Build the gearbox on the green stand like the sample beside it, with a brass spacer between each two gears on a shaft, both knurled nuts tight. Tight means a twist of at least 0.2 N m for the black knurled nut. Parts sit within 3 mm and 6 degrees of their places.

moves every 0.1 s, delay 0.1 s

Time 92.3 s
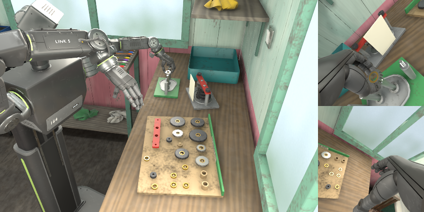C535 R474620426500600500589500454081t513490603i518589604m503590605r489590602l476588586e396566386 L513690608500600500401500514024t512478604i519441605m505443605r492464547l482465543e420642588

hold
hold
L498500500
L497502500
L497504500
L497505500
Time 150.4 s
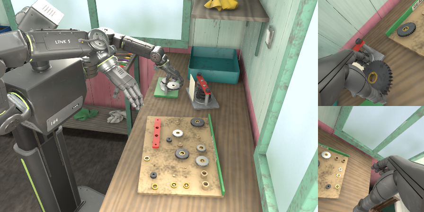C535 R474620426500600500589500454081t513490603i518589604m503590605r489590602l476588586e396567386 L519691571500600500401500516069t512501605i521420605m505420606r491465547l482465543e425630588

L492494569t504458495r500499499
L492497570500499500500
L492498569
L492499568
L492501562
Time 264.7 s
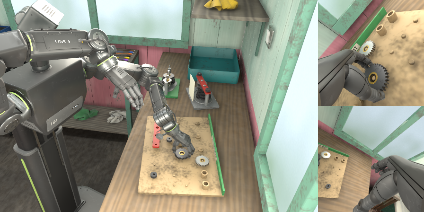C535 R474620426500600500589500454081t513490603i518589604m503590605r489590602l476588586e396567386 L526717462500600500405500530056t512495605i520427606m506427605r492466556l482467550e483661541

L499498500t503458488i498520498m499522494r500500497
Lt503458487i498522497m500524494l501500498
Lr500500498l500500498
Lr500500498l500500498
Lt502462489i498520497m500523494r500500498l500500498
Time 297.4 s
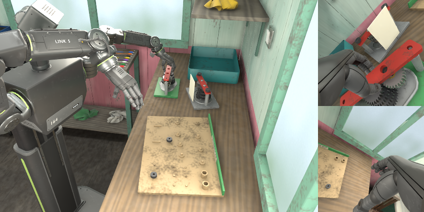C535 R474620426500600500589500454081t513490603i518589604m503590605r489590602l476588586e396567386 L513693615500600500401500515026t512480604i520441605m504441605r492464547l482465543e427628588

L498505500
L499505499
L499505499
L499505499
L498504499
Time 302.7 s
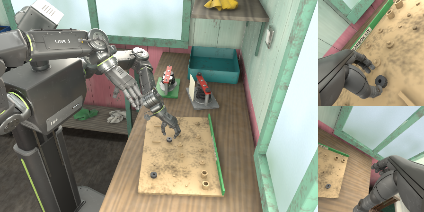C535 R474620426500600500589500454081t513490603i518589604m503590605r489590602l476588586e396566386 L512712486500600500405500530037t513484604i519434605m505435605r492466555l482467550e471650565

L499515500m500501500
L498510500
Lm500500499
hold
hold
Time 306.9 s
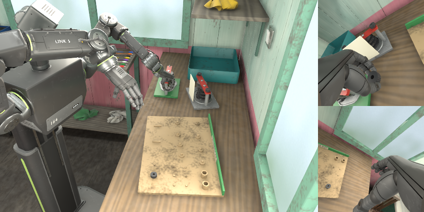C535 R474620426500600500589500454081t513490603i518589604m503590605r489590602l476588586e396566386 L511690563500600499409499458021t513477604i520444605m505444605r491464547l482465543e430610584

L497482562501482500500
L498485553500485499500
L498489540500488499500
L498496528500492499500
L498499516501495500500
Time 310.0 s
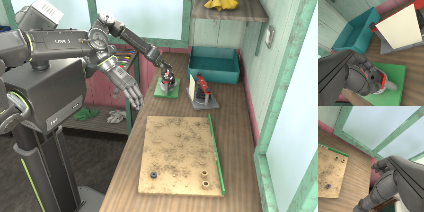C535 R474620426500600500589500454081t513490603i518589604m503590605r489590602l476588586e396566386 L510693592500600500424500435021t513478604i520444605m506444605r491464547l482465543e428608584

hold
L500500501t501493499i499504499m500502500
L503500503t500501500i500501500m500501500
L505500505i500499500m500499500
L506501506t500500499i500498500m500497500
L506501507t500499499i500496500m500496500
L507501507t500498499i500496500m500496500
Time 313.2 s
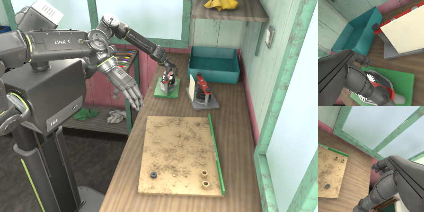C535 R474620425500600500589500454081t513490603i518589604m503590605r489590602l476588586e395567386 L517693598500600500425500434081t522515602i520414605m505415605r492466556l482467550e433612584

L513501511t490485504
L517501503t496486504
L517499495t500491502
L513497487t505500501
L510497483t506504500
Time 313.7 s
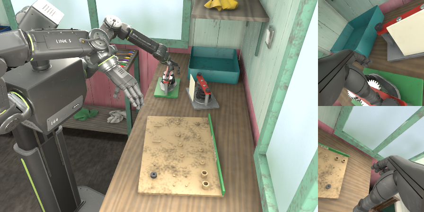C535 R474620426500600500589500454081t513490603i518589604m503590605r489590602l476588586e396567386 L521694603500600500424500435075t506502605i520414605m505415605r492466556l482467550e436614584

L503498482t505505499
L496500482t504506499
L488499488t504507499
L482499494t502506499
L480498501t500503499
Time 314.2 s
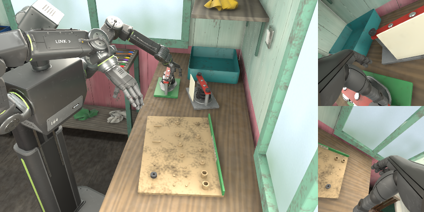C535 R474620426500600500589500454081t513490603i518589604m503590605r489590602l476588586e396567386 L522694596500600500424500435079t513506605i520414605m505415605r492466556l482467550e437614584

L482499507
L486499512t495501500
L490499515t492500500
L494499517t489497501
L499500517t488493502
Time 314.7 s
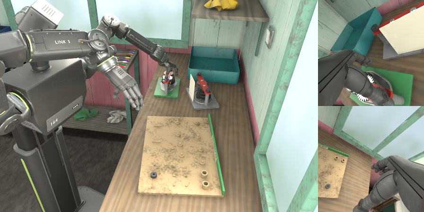C535 R474620425500600500589500454081t513490603i518589604m503590605r489590602l476588586e396567386 L517693598500600500424500435081t522514602i520414605m505415605r492466556l482467550e433611584

L506500516t487488504
L512501511t491484505
L517501503t497484504
L516499496t500490503
L510498493t504500501
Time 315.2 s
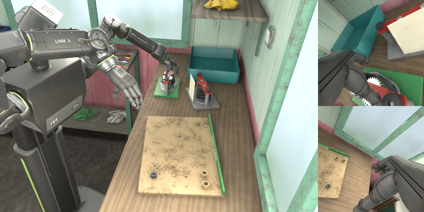C535 R474620426500600500589500454081t513490603i518589604m503590605r489590602l476588586e396567386 L519694603500600500424500435077t506504604i520414605m505415605r492466556l482467550e435613584

L504497495t506505500
Lt505506499
Lt504505499
Lt504506499
Lt504506499
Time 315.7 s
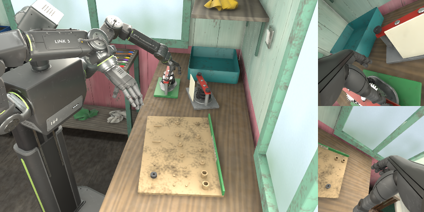C535 R474620426500600500589500454081t513490603i518589604m503590605r489590602l476588586e396567386 L522694602500600500424500435076t510503605i520414605m505415605r492466556l482467550e437614584

L501499495t505506499
L504499489t505507498
L503499484
L499499481t503507498
L491499484t502507498
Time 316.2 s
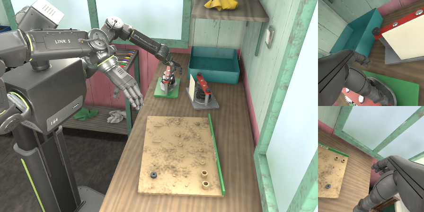C535 R474620426500600500589500454081t513490603i518589604m503590605r489590602l476588586e395567386 L524694600500600500424500435078t514505605i520414605m505415605r492466556l482467550e438614584

L484499492t499501500
L481499499t497497501
L481499505t497496501
L484499509t496497501
L487499513t493498500
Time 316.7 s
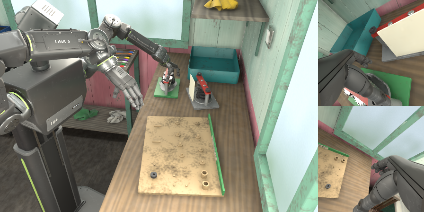C535 R474620426500600500589500454081t513490603i518589604m503590605r489590602l476588586e395567386 L520694596500600500424500435081t517509604i520414605m505415605r492466556l482467550e435612584

L492499516t490497501
L497500518t488494502
L503500518t487489503
L509501515t487484505
L515501507t494482505
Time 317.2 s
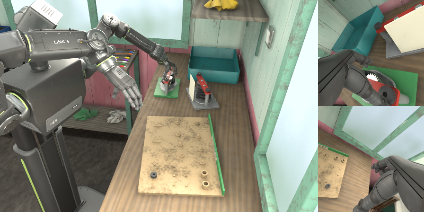C535 R473620425500600500589500454081t513490603i518589604m503590605r489590602l476588586e396567386 L516693601500600500425500434081t512517600i520414605m505415605r492466556l482467550e433611584

L517501498t499488503
L515498490t504500501
L512497485t506505500
L507498483t506506499
L500499482t504505499
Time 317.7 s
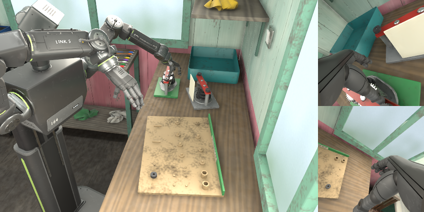C535 R474620426500600500589500454081t513490603i518589604m503590605r489590602l476588586e395567386 L523694601500600500424500435075t509502605i520414605m505415605r492466556l482467550e438614584

L492500485t502506499e493501502
L484499491t501504499e489496502
L481499498
L481498504
L483499509t496503499
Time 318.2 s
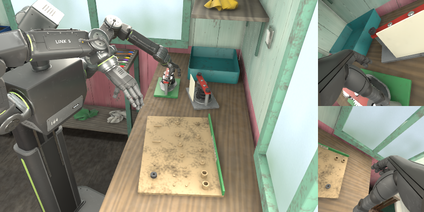C535 R474620426500600500589500454081t513490603i518589604m503590605r489590602l476588586e396567386 L520694596500600500424500435079t516506605i520414605m505415605r492466556l482467550e436613584

L487499513t492503499
L491499516t489501499
L497499518
L503499517t487491502
L510500514t489488503
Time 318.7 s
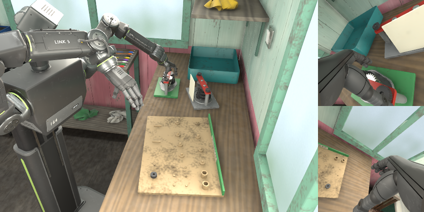C535 R474620425500600500589500454081t513490603i518589604m503590605r489590602l476588586e396566386 L516693599500600500425500434081t517517601i520414605m505415605r492466556l482467550e433611584

L516501506t495488503
L517500498t499492502
L515498491t505499501
L512497485t506503500
L506498482t506504500
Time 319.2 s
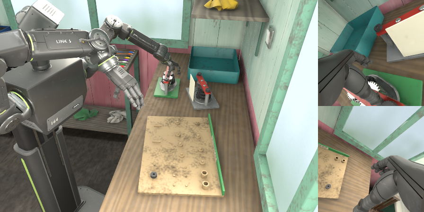C535 R474620426500600500589500454081t513490603i518589604m503590605r489590602l476588586e396567386 L522694602500600500424500435076t506503604i520414605m505415605r492466556l482467550e437614584

L500499481t506505499
L492499484t505506499
L484499491t502505499
L480499499t500502500
L481499505t498499500
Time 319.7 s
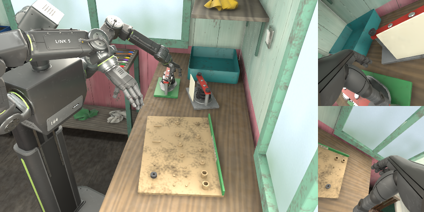C535 R474620426500600500589500454081t513490603i518589604m503590605r489590602l476588586e396567386 L522694596500600500424500435081t514508604i520414605m505415605r492466556l482467550e437613584

L484499510
L488499513t493499500
L492499516t489499500
L496499518t488496501
L502499518t487491503
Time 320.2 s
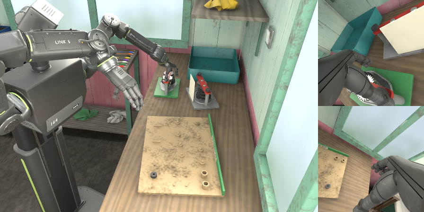C535 R474620425500600500589500454081t513490603i518589604m503590605r489590602l476588586e396566386 L517693598500600500425500434081t522515602i520414605m505415605r492466556l482467550e434611584

L509500515t487485504
L515501507t493483505
L517501498t498488503
L513498494t504499501
L507497494t506504500
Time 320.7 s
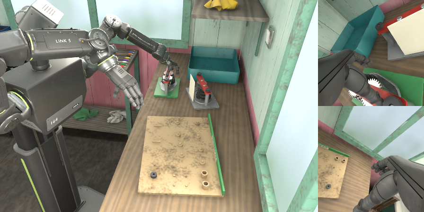C535 R474620426500600500589500454081t513490603i518589604m503590605r489590602l476588586e396567386 L520694603500600500424500435075t506502605i520414605m505415605r492466556l482467550e436613584

Lt506506499
hold
Lt505505499
Lt505505499
L500499497t505505499
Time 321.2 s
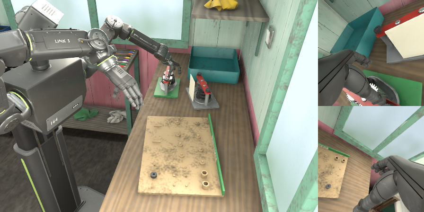C535 R474620426500600500589500454081t513490603i518589604m503590605r489590602l476588586e396567386 L522694602500600500424500435077t510504605i520414605m505415605r492466556l482467550e437614584

L502499492t505506499
L504499486
L501499482t504506499
L496499481t503507498
L488499487
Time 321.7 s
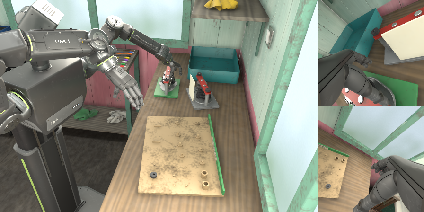C535 R474620426500600500589500454081t513490603i518589604m503590605r489590602l476588586e396567386 L524694599500600500424500435079t514506605i520414605m505415605r492466556l482467550e438614584

L482499495t498499500
L480499502t497497501
L482499507
L486499511t495498501
L489499515t491498501
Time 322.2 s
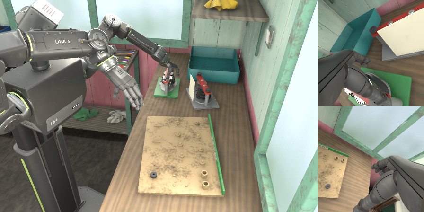C535 R474620425500600500589500454081t513490603i518589604m503590605r489590602l476588586e396567386 L519693596500600500424500435081t520509604i520414605m505415605r492466556l482467550e435611584

L494500517t489496501
L500500518t488492502
L507500516t487486504
L513501511t491483505
L517501502t498486504
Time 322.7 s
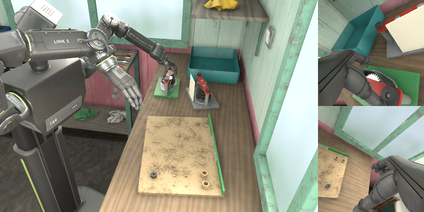C535 R473620426500600500589500454081t513490603i518589604m503590605r489590602l476588586e396566386 L516693602500600500424500434081t508513602i520414605m505415605r492466556l482467550e434611584

L515499495t503496501
L510497493t506503500
Lt505506499
Lt503505499
Lt502505499
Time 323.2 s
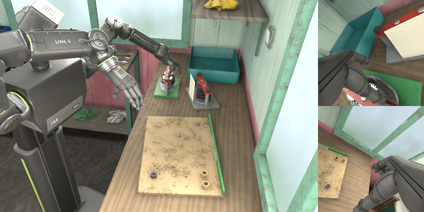C535 R474620425500600500589500454081t513490603i518589604m503590605r489590602l476588586e395567386 L522693602500600500424500435076t511503605i520414605m505415605r492466556l482467550e438613584

Lt502505499
Lt503505499
L500499495t503505499
L503499489
L503499483t503506499
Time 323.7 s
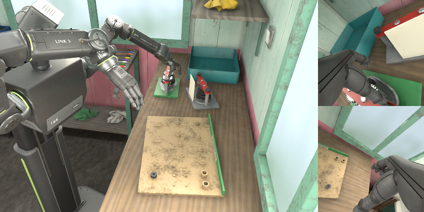C535 R474620426500600500589500454081t513490603i518589604m503590605r489590602l476588586e396567386 L523694602500600500424500435078t511505605i520414605m505415605r492466556l482467550e438613584

L499499481
L491499484t503507498
L484498491t502508498
L480498499t500501500
L481499505t498497501
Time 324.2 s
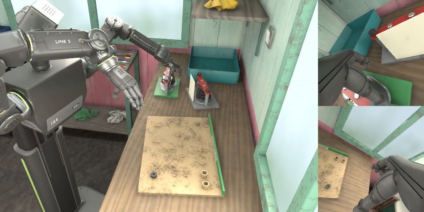C535 R474620426500600500589500454081t513490603i518589604m503590605r489590602l476588586e395567386 L522694596500600500424500435081t515510603i520414605m505415605r492466556l482467550e437613583

L484500509
L488500513t493497501
L492500516t490496501
L497499517t488493502
L503500517t487489503
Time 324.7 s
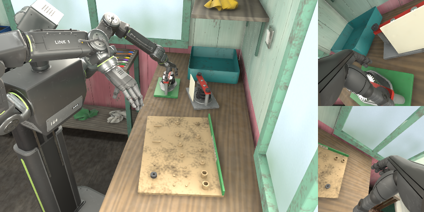C535 R474620425500600500589500454081t513490603i518589604m503590605r489590602l476588586e396566386 L517693598500600500424500434081t521515602i520414605m505415605r492466556l482467550e434610583

L509500515t486484505
L512501514t489480505
L510501514t497483504
L499499511t502497501
L485497503t506505500
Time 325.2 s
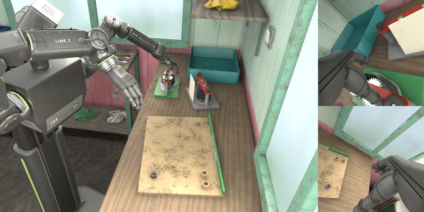C535 R474620426500600500589500454081t513490603i518589604m503590605r489590602l476588586e396567386 L519694605500600500424499435074t505500605i520414605m505415605r492466556l482467550e436612584

L477497493t506507499
L477498483t504505499e483493501
L485500476
L495500472t501502500
L502500475
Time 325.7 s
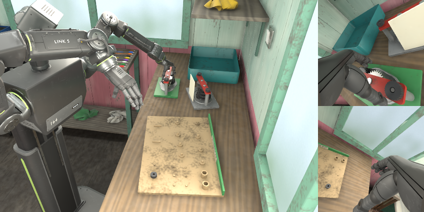C535 R474620426500600500589500454081t513490603i518589604m503590605r489590602l476588586e396567386 L513693602500600500424500435079t512506604i520414605m505415605r492466556l482467550e431609584

hold
hold
hold
L498499499
hold
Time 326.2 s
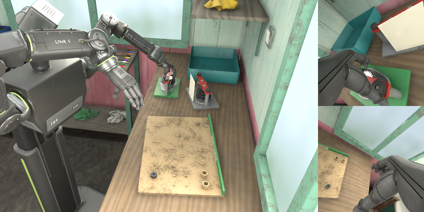C535 R474620426500600500589500454081t513490603i518589604m503590605r489590602l476588586e396567386 L514694596500600500424500435080t512507604i520414605m505415605r492466556l482467550e432610584

L498499499500499500500t500499500i500501500m500503500
L497498498500495500500t500493500i500507500m500508500
L495498496500491500500t500490500i500510500m500512500
L494498495500487499500t500490500i500510500m500512500
L493498494500485499500t500491500i500510500m500512500
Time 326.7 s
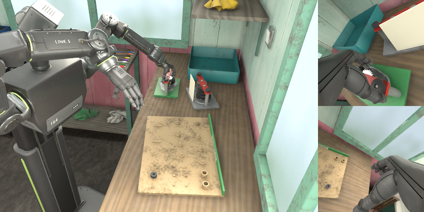C535 R474620426500600500589500454081t513490603i518589604m503590605r489590602l476588586e396567386 L513693595500600500428500430063t513499605i520423606m505425605r492466556l482467550e432610584

L493498494500485500500t500489500i500510500m500505500
L493498495500485500500t500490500i500509500m500505500
L493498494500485500500t500499500i500499500
L493498495500485500500t501497499i500498499m500504499r500500498l500500498
L495499496500489500500t501489498i499505499m500508498
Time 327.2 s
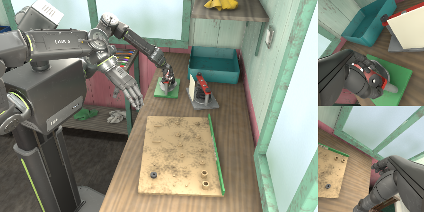C535 R474620426500600500589500454081t513490603i518589604m503590605r489590602l476588586e396567386 L511693593500600500444500417043t512489605i520433606m505434605r492466556l482467550e432610584

L496499498t501487498i499508499m500508498r500500497l501500498
Lt499500500i500503500m500499501r500500501l500500501
Lt499505501
Lt499506501
Lt500502500
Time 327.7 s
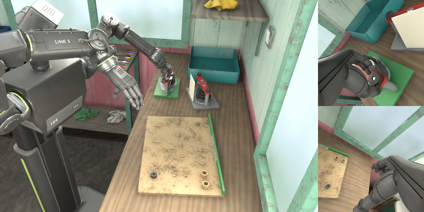C535 R474620426500600500589500454081t513490603i518589604m503590605r489590602l476588586e396567386 L510693592500600500451500413035t513485604i520437605m505437605r492466555l482467550e433611584

Lt500494500i500505500m500506500
Lt500488500i500511500m500512500
Lt500488500i500511500m500512500
Lt501496499i500500499m500501499
Lt502483494i499504498m500504496r500500499l501500499
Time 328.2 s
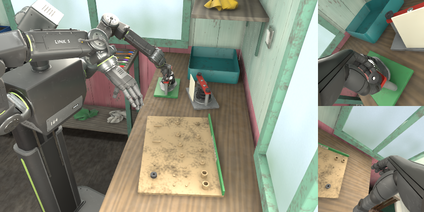C535 R474620426500600500589500454081t513490603i518589604m503590605r489590602l476588586e396567386 L510693592500600500451500413022t512480605i520445606m505446606r492466555l482467550e433611584

Lt504469486i498512495m500511493r500500497l501500498
Lt505462481i498517494m500516492
Lt504464482l500500498
L500498501500503500500t505462481i498519493m499518492r500500498l500500498
L500498501500508500500t504462480r500500498
L500498500500515500500r500500498l501499498
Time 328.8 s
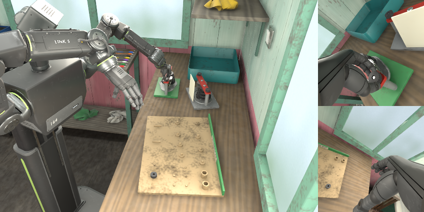C535 R474620426500600500589500454081t513490603i518589604m503590605r489590602l476588586e396567386 L510693592500600500450500413020t513477604i521445604m506445604r492466552l482467547e433611584

L499498500500521500500i496516494r500500498
L499499500500524500500
L499499501500526500500r500500498l500500498
L499499501500527500500t505463481r500499498
L499499501500527500500
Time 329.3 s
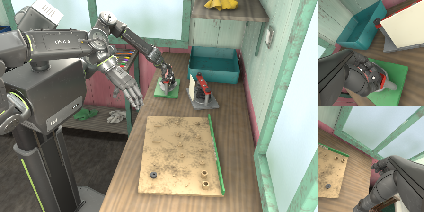C535 R474620426500600500589500454081t513490603i518589604m503590605r489590602l476588586e396567386 L510693592500600500430500429019t513478604i521446605m505446605r492466549l483466545e430608584

L499498501500523499500
L499498501500515499500t503464482m500516492r500499499l500499499
hold
hold
hold
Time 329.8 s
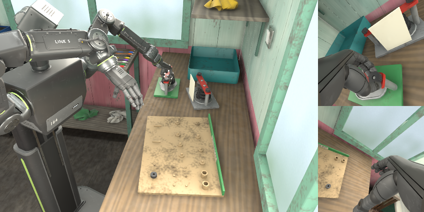C535 R474620426500600500589500454081t513490603i518589604m503590605r489590602l476588586e396567386 L510693592500600500413500451019t514478604i521446605m505446604r492465547l482465543e428606583

hold
L500499500500507500500
L500499499500514500500t502464483i497516494m499515493r499499500
L499499499500520500500
L499499499500522500500t502465483e512485492
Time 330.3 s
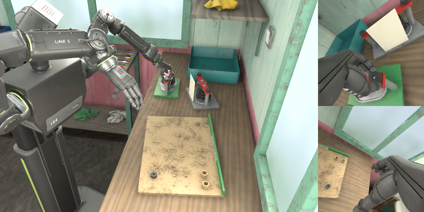C535 R474620426500600500589500454081t513490603i518589604m503590605r489590602l476588586e396567386 L510693592500600500409500459019t514478604i521446605m505446605r492464547l482465543e428605583

L499499500500522500500i496516494e511487493
L499499500500522500500
L499498501500522499500
L499498500500523499500
L499499499500523500500t498464482i498518493
